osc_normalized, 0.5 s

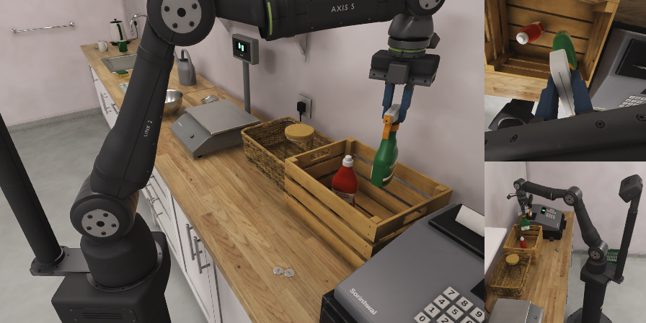R 619 116 341, 0 1 -100, 84 -54 0, 20. Camera 357 -546 630, -7 86 -51, 100 6 -5

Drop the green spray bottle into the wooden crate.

[0.001, 0.000, -0.202, 0.000, 0.000, 0.000, 0.68]
